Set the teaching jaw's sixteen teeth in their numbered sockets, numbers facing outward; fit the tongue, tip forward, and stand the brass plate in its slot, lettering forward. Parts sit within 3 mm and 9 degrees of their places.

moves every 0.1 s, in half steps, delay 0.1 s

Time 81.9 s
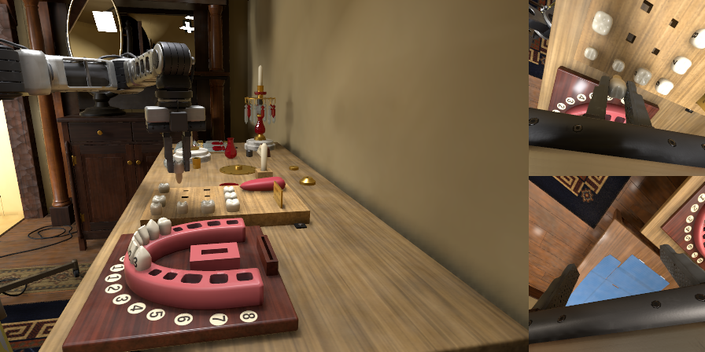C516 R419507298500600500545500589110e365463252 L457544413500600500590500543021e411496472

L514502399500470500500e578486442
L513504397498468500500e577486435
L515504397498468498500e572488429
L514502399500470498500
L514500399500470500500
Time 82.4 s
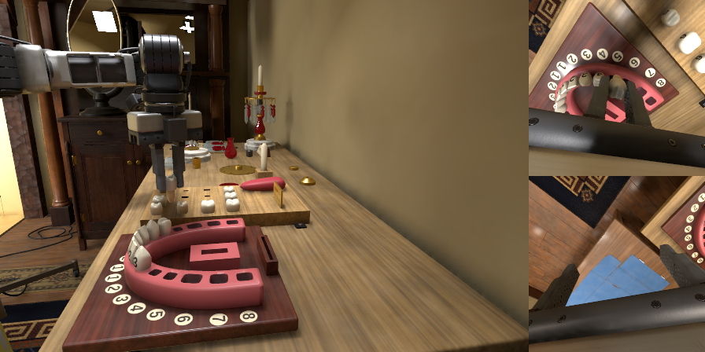C516 R420507298500600500545500589110e365462252 L460545385500600501575499567021e432493455

L512502399498468500500
L512504399498468500500
L514502399498470500500
L514502403500470500500
L510502423500476498500e522490424
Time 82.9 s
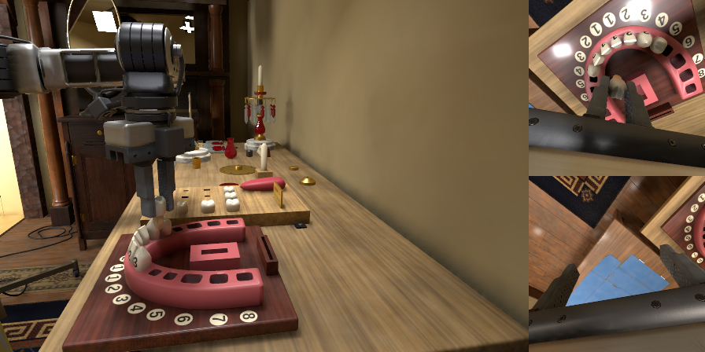C516 R420507298500600500545500589110e365462252 L464545357499600500552500585021e447492430

L507502446498484498500
L505500474498492500500
hold
hold
hold
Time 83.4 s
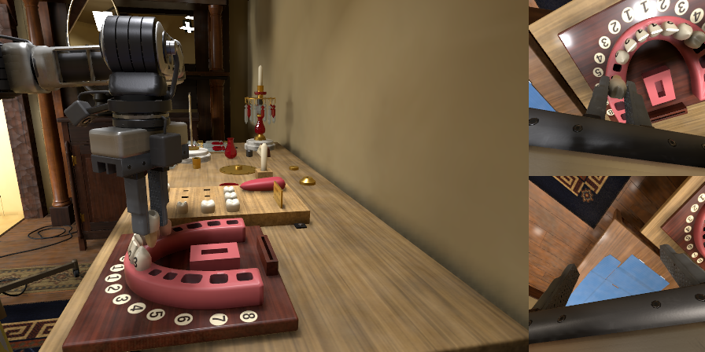C516 R420507298500600500545500589110e365462252 L465546348500600500543500590021e450491418

hold
hold
L500528500
L500554500
L500560500
L500550500
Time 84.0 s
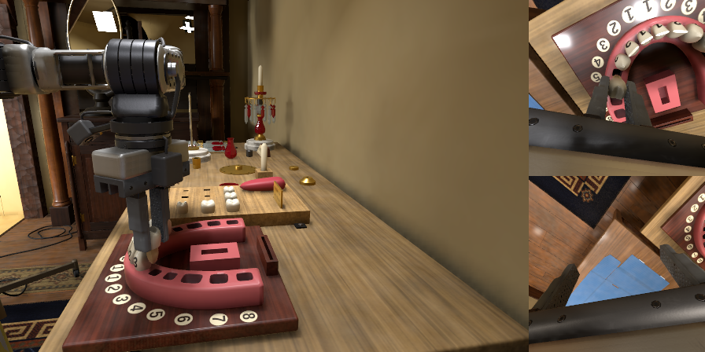C516 R420507298500600500545500589110e365462252 L465553348500600500543500590021e450494418

L500538500
L500528500500500500513
L500516500
hold
hold
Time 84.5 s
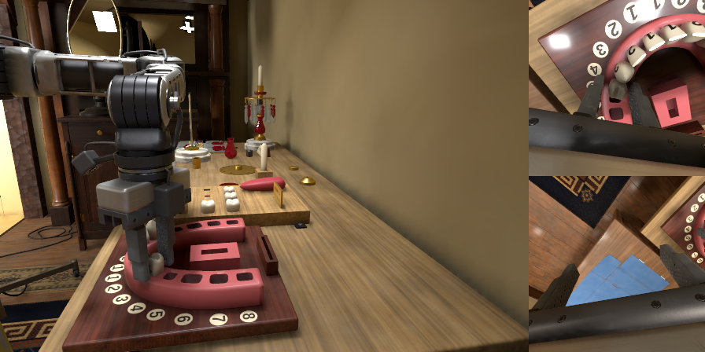C516 R419507298500600500545500589110e365462252 L465561348500600500543500590034e450498418

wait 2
L500478500
L498456502500502500500
L494446516500510500500
L488450535500518500500
L480468560500526500500e484482559
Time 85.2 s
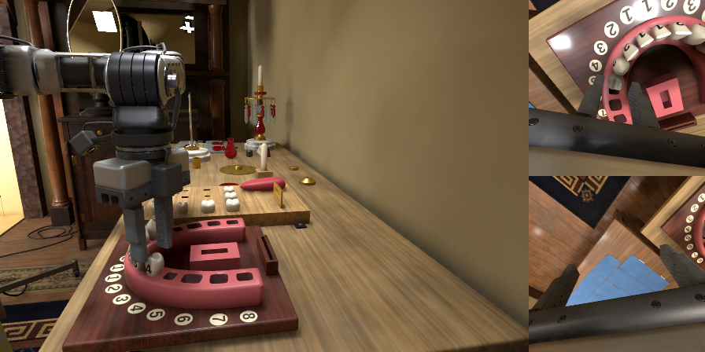C516 R419507298500600500545500589110e365462252 L464553349500600500546500589034e450495420

L474488580500532500500e474492582
L471502588500534500500e467502583
L471508588500534500500e459504586
L471508586500534500500
L471510588502536500500
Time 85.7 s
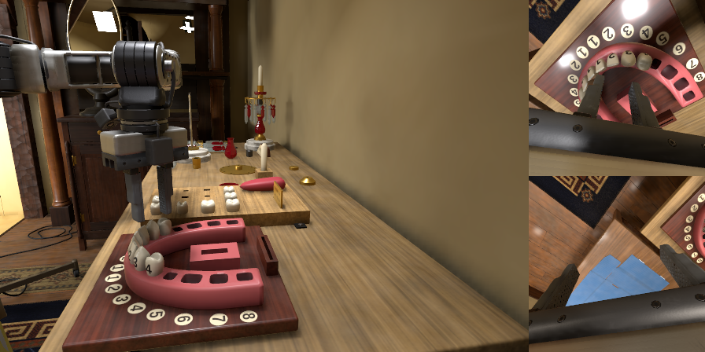C516 R420507298500600500545500589110e365462252 L458550370501600500569500572034e442493441

L471510588502536500500
L471510588500534502500
L473508586500534502500
L471510586502534500500
L471516586502534500500
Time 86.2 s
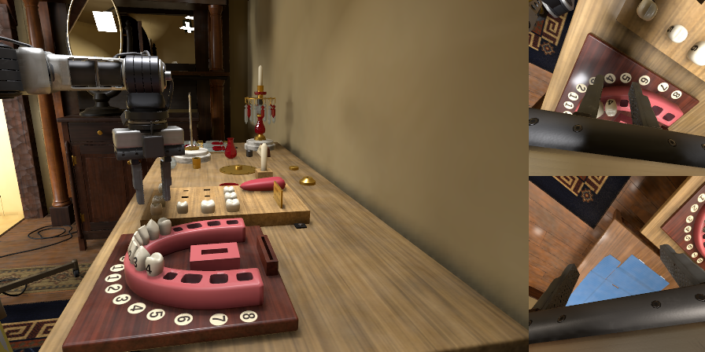C516 R420507298500600500545500589110e365462252 L450552394500600499589500545034e425495462

L474520582502534500500
L479520564500528500500
L486518543500518500500
L494510519502510500500
L499504506
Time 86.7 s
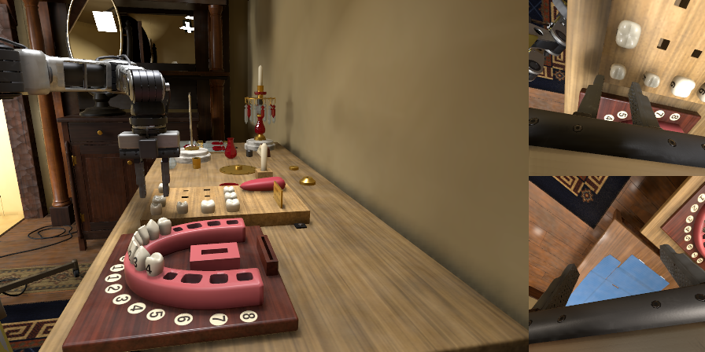C516 R419506298500600500545500589110e365462252 L444557413500600500598500520034e405496474

L500500500
hold
L500504500
L500526500
L500546500
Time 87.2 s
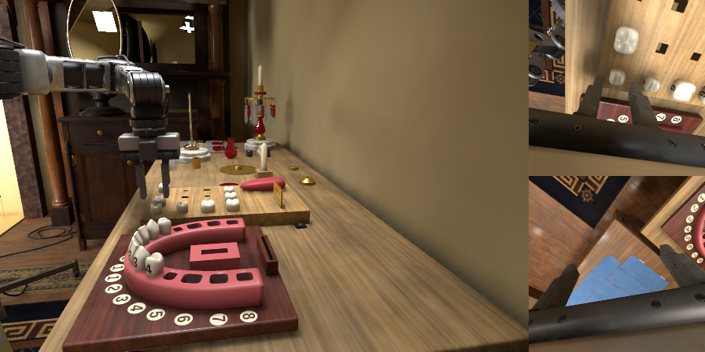C516 R419507298500600500545500589110e365462252 L444559414501600500598499518034e405496474

L500542500
L500528500
L500512500
L500504500
hold
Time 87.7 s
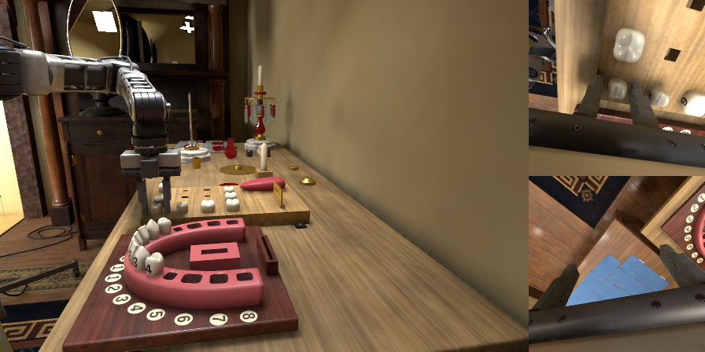C516 R420507298500600500545500589110e365462252 L444567414500600500598500518034e407496473

L500500500500500500465
hold
hold
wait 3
L500478500
L500458500
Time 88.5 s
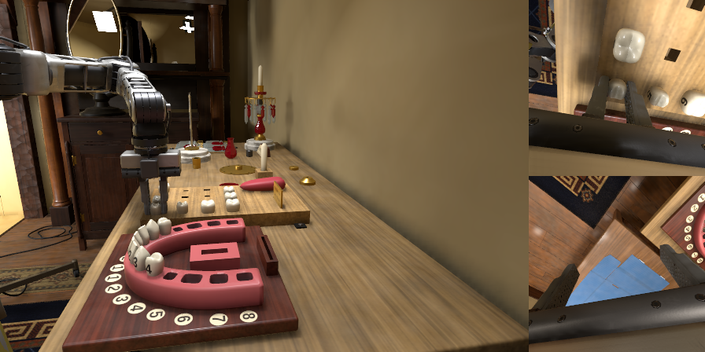C516 R420507298500600500545500589110e365462252 L444567414500600500598500518022e407496473

L500448498498508500500
L502444498500518502500
L505446492500528502500
L509452487500534500500
L514460477500536500500
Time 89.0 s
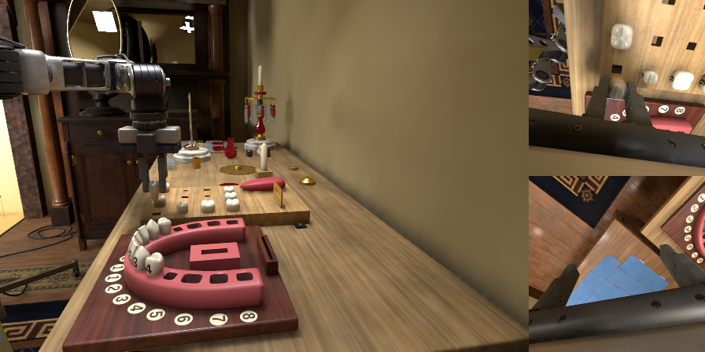C516 R419507298500600500545500589110e365462252 L444553413500600500600500506022e406496474

L519466470500536500500
L524476464500536500500
L526484460500536500500
L526492458500536500500
L527498456500536500500
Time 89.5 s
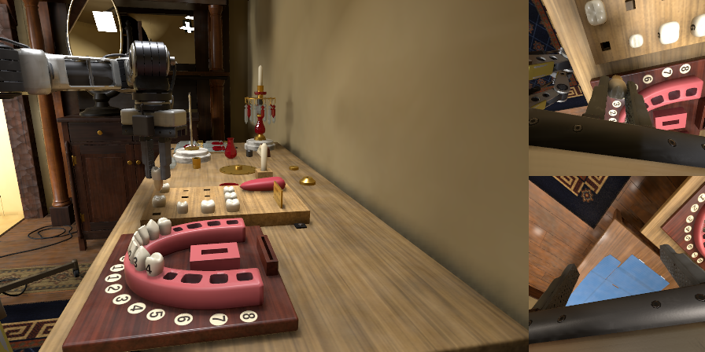C516 R419507298500600500545500589110e365462252 L450545404500600500596500472022e416495468

Re500500500 L529502457500536500500e546492466
L529502457500536498500e542490466
L529502457500536498500e540494466
L526504458500536500500e538496464
L526504458498536500500
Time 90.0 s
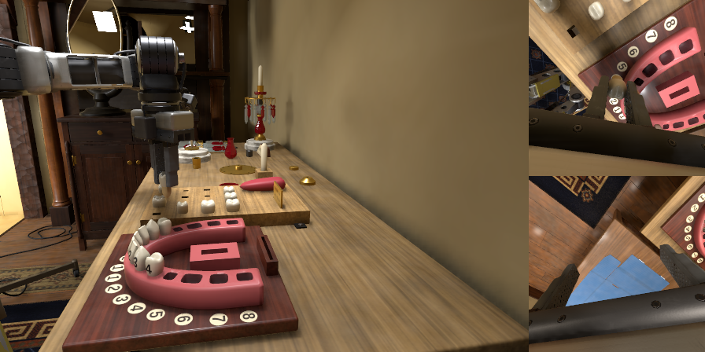C516 R419507298500600500545500589110e365462252 L457545392500600500580500440022e429494458

L526502458498534500500
L522502466500528500500
L514502477500518498500
L507500489500508498500
hold
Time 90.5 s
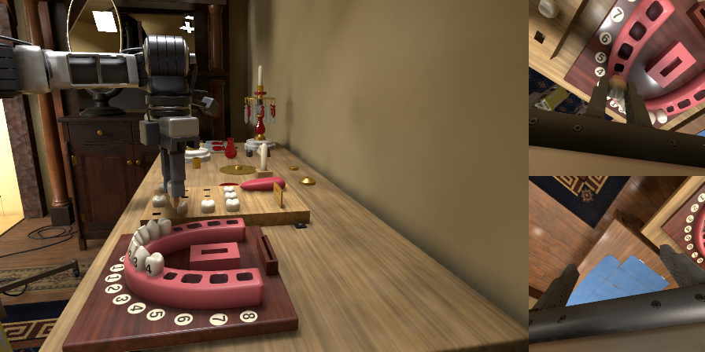C516 R420507298500600500545500589110e365462252 L463546383500600500561500421022e436493450

hold
hold
L500528502
L500556502
L500560500
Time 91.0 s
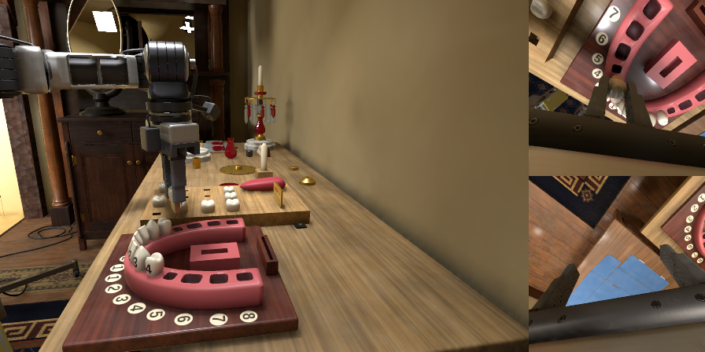C516 R419507298500600500545500589110e365462252 L463550382500600500560500420022e437494449

L500550500
L500538500
L500528500500502500512
L500516500
hold
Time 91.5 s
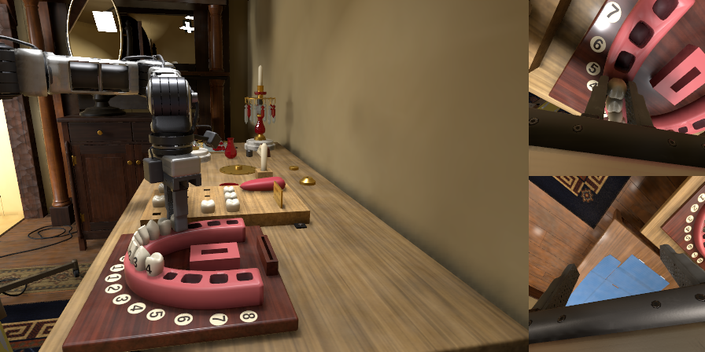C516 R420507298500600500545500589110e365462252 L463561382500600500560500420035e437498449

hold
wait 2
L500476500
L500454500500498500500
L497452506500490500500
L497458514500480500500
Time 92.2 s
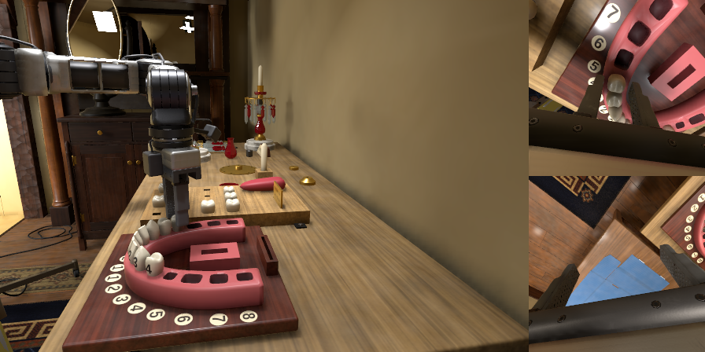C516 R420507298500600500545500589110e365462252 L463556383500600500560500420034e437497449

Re500502500 L495472526500470500500e484486520
L495486534500466500500
L492498539500464502500
L492502541500464500500
L492506539500464500500
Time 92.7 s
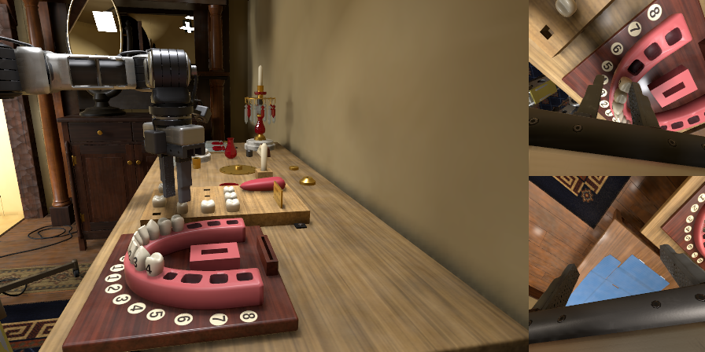C516 R419507298500600500545500589110e365462252 L462550390500600500579500439034e432495455

L492508539500464500500
L492508539500464500500
L492510539500464500500
L492510539500464500500
L492510539500466500500
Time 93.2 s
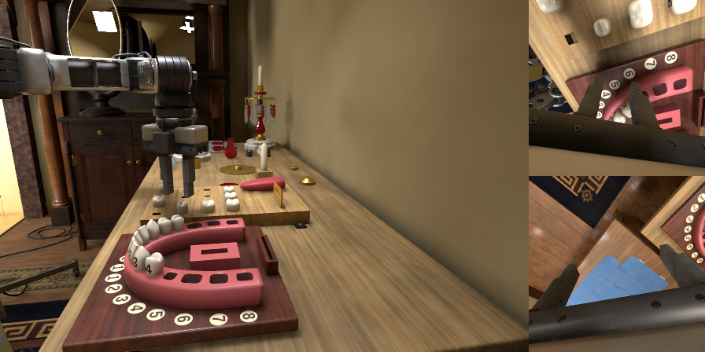C516 R420507298500600500545500589110e365462252 L460552401500600500595500470034e423496463

L492512539500466500500
L492514539500464500500
L492516537500464500500
L492516535500466500500
L495512528500472500500
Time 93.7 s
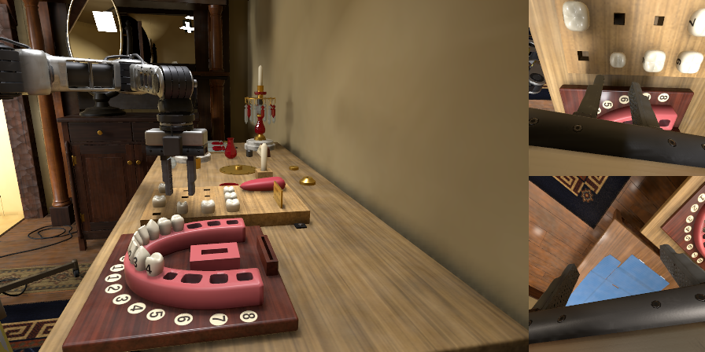C516 R420507298500600500545500589110e365462252 L458556412500600500600500503034e414496469

L496510520500482500500
L499506510500490500500
hold
hold
hold
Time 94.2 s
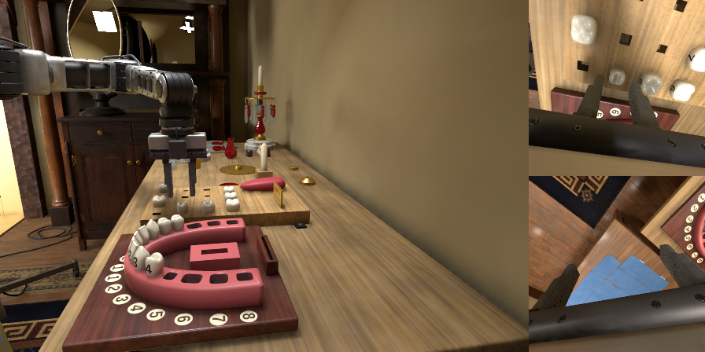C516 R420507298500600500545500589110e365462252 L457558416500600500598500519034e411496472

L500524500
L500548500
L500544500
L500528500
hold
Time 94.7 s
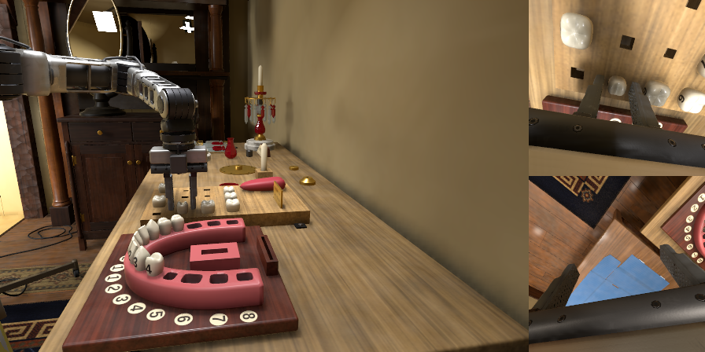C516 R420507298500600500545500589110e365462252 L457566416500600500598500519034e412496471

L500504500
L500500500
L500500500500500502465
hold
hold
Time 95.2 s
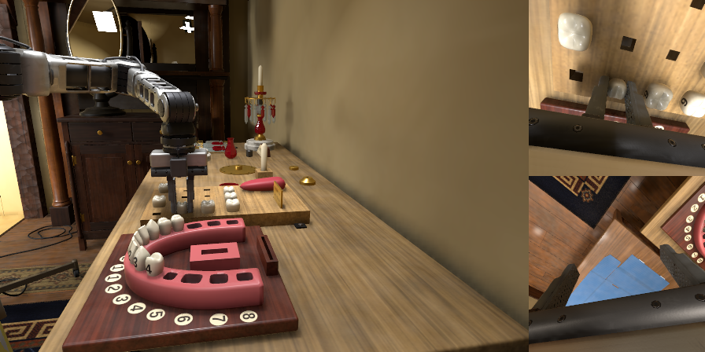C516 R419507298500600500545500589110e365462252 L457567416500600500598501519023e412497471

hold
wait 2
L500480500
L500456500
L500436498500492500500
L503426490500482500500
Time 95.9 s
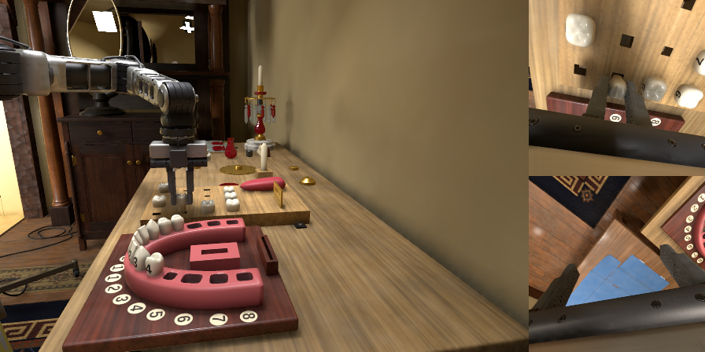C516 R420507298500600500545500589110e365462252 L457560416500600500598500520022e411496471

L505428470502472500500
L509436449502466500500
L515458429500464500500
Re500500500 L518480417500464500500e569490451
L517494411500464500500e570486443
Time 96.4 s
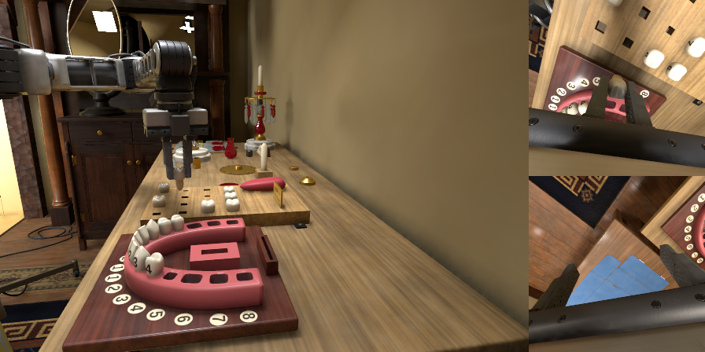C516 R419507298500600500545500589110e365462252 L460545403500600500588500547022e420495466

L519498411498464500500
L517504411498464500500
L517504409500462500500
L517504409500462500500
L519504411498464498500
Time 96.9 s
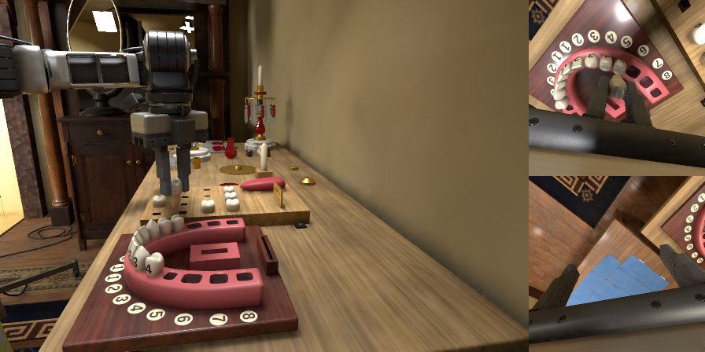C516 R420507298500600500545500589110e365462252 L464545379499600501567500574022e438493448

L519502413498464498500
L517502411500464500500e534490421
Re498496502 L517502411500464500500
L519502415498464500500
L513502433498472500500
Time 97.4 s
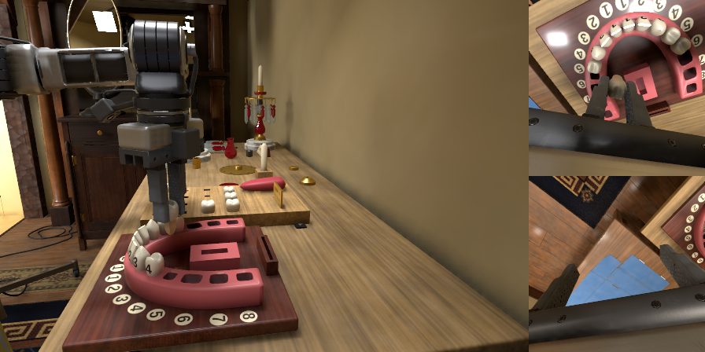C516 R420506298500600500545500589110e365462252 L469545354500600500538500593022e448491426

L509502453500482498500
L504500476500490498500
L501500494
hold
hold
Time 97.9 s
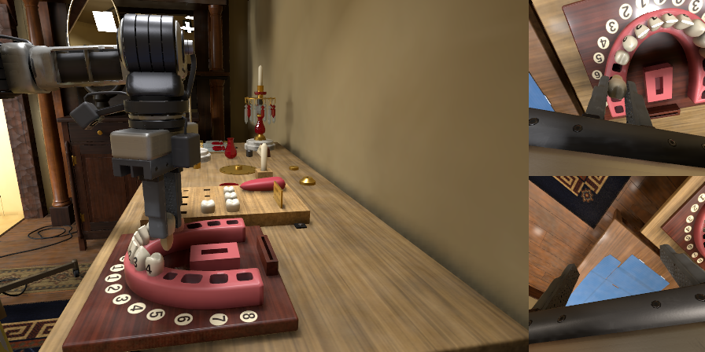C516 R419507298500600500545500589110e365462252 L470546346500600500526500597022e451491415

hold
hold
L500528500
L502554500
L502560500
L500552500
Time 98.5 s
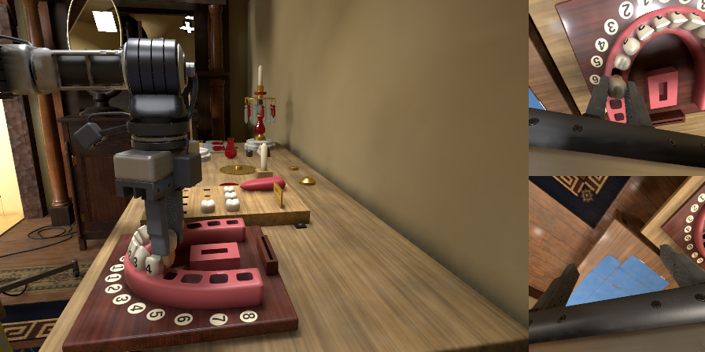C516 R420507298500600500545500589110e365462252 L471553346500600500526500597022e451494415

L498540500
L500528500500500500512
L500514500
hold
hold
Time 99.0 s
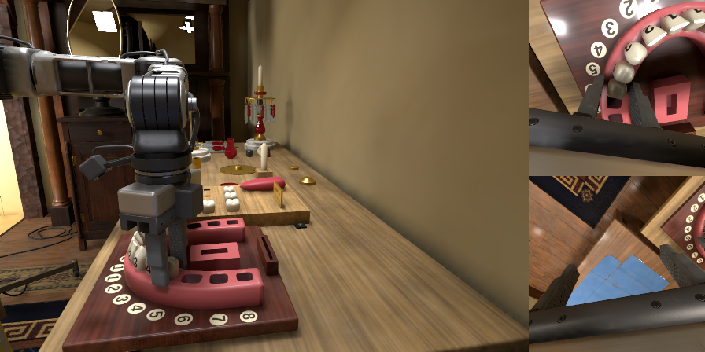C516 R420507298500600500545500589110e365462252 L471561346500600500526500597034e451499414

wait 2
L500478500
L500454502500502500500
L500446516500510500500
L500452536500520500500
L500468560500528500500
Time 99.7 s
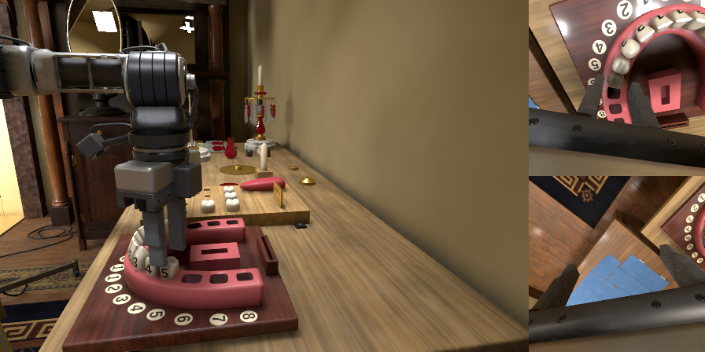C516 R419507298500600500545500589110e365462252 L471553347500600500529500596034e451496416

L498488576500534500507
L499500584500536502500
L499506584500536502500e470498575
L499508584500536500500
L497508584502536500500
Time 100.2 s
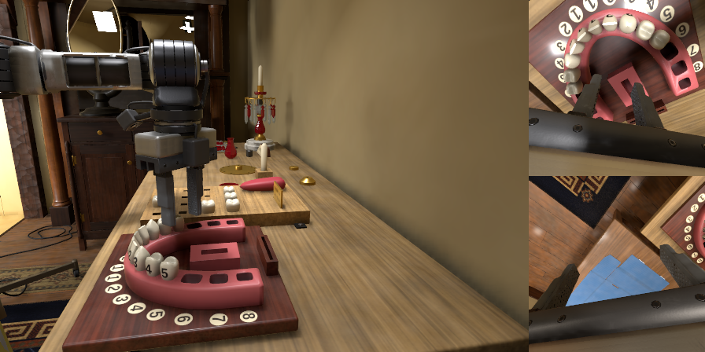C516 R420507298500600500545500589110e365462252 L471550367500600499557501582041e445494435

L497508584502536500500
L499508584500536500500
L499508584500536500500
L499508584500536500500
L499508584502536500500
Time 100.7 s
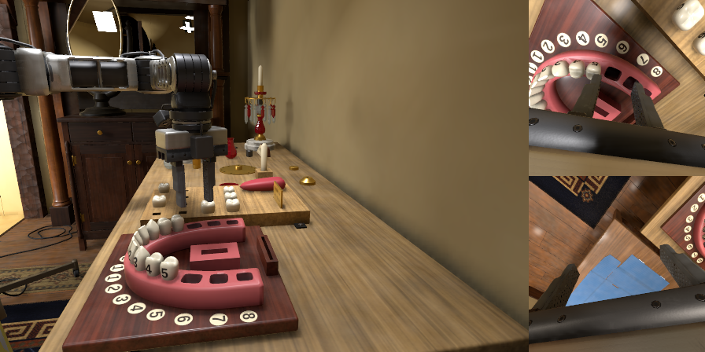C516 R420506298500600500545500589110e365462252 L470552390500600500581500558041e434496453

L497510584502536500500
L498514582500536500500
L500518578500536500500
L500520562502528500500
L500518540502518500500
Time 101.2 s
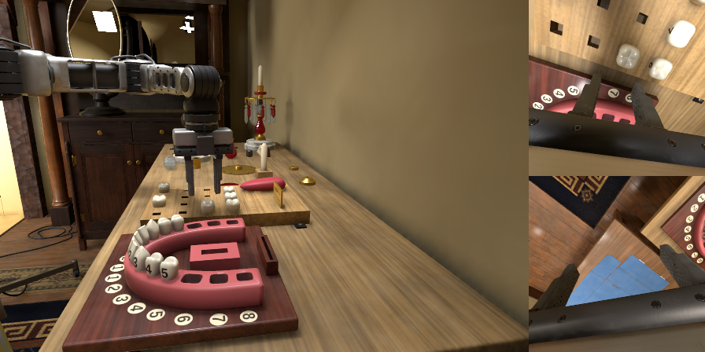C516 R419507298500600500545500589110e365462252 L470555413500600499596500527041e421497465

L500510520500510500500
hold
hold
hold
L500526498
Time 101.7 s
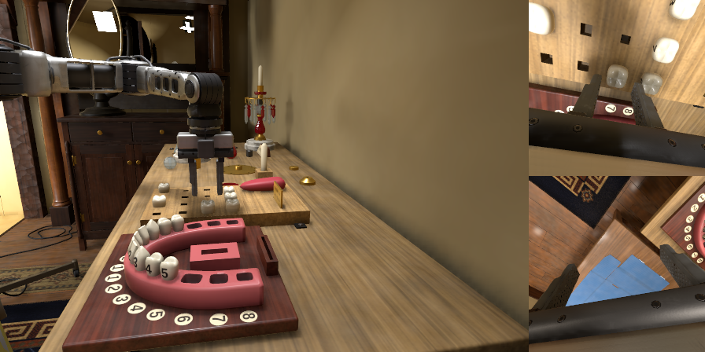C516 R419507298500600500545500589110e365462252 L470558419500600500598500519041e417497468

L500548500
L500544500
L500528500
L500512500
L500504500
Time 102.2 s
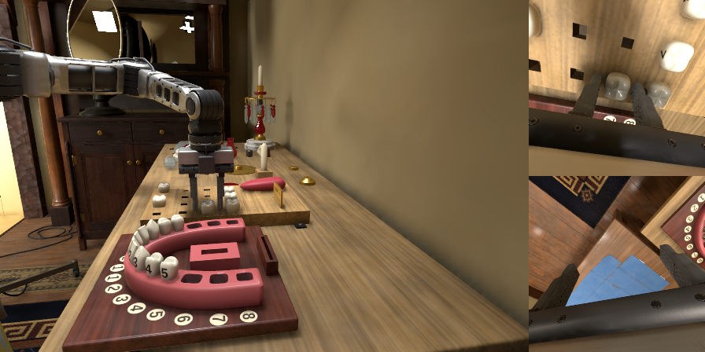C516 R420507298500600500545500589110e365462252 L470566419500600500598500519041e418498467

hold
L500500500500500500460
L500500500500500500460
L500500500500500500470
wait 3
L500478500
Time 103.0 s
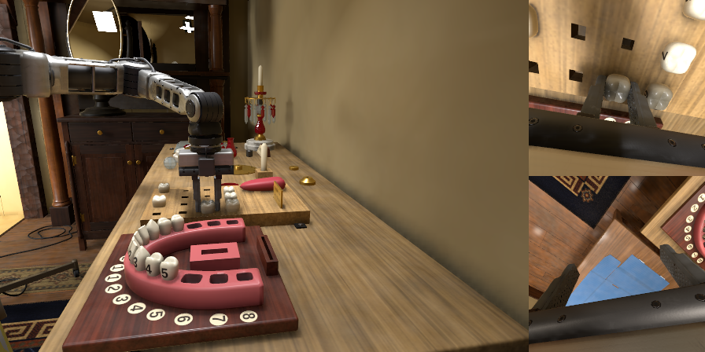C516 R420507298500600500545500589110e365462252 L470567419500600500598500519030e418498467

L500456500500502500500
L500448498500510500500
L500448498500518500500
L500454496500528500500
L501458490500534500500
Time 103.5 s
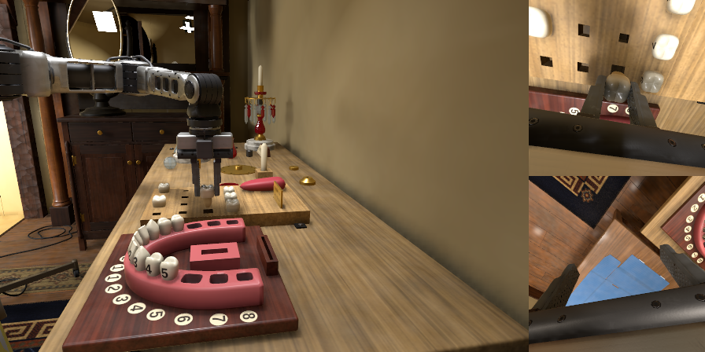C516 R420507298500600500545500589110e365462252 L470557418500600500599500512030e417497468

L500464482502538500500
L500468478502538500500
L501474472500538500500e517492488
L499480466500538502500e520492486
L500486462500538500500e524494482
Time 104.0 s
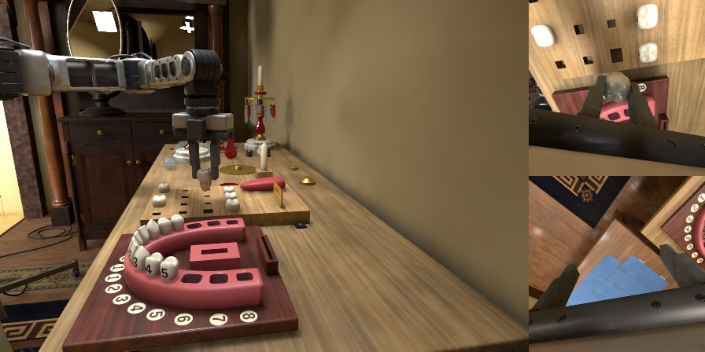C516 R420506298500600500545500589110e365462252 L470547413500600500597500477030e421496465

Re500500502 L500490460500536500500e524494482
L500494460500536500500
L500498460498538500500
L500500460498538500500
L500502458500538500500
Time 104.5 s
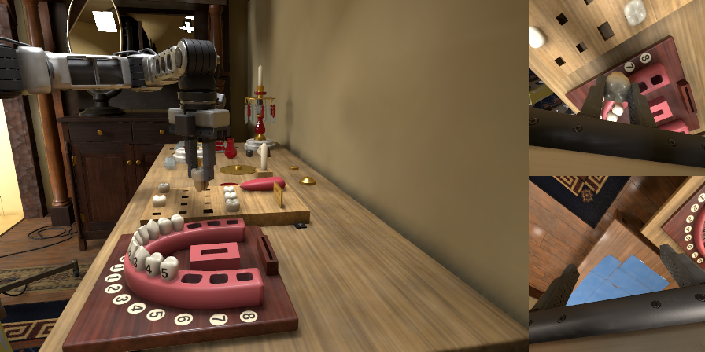C516 R419507298500600500545500589110e365462252 L470545403500600500583500444030e427494460

L500504458500536500500
L500504460500536500500
L498502460500538500500
L500502462500536500500
L501502470500528500500
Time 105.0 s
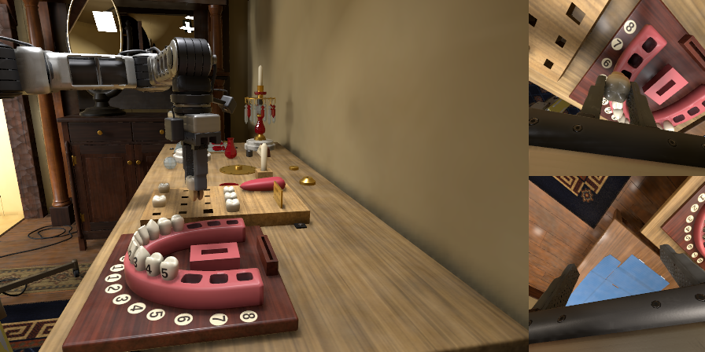C516 R420506298500600500545500589110e365461252 L470545391500600500558500418030e434494453

L500500480500520500500
L499500490
hold
hold
hold
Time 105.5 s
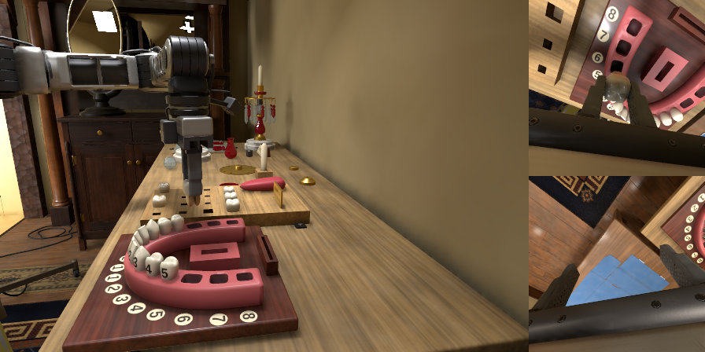C516 R420507298500600500545500589110e365462252 L470546386500600500544500410030e436494450

hold
L500528500
L500554500
L500560500
L500550500e502506498
L500538500
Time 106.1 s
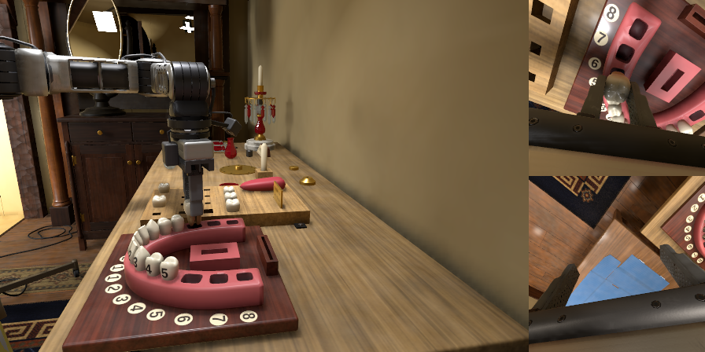C516 R420507298500600500545500589110e365462252 L470556386500600500544501410030e436497450

L500526500498502500512
L500516500
L500504500500500500500
hold
hold
hold
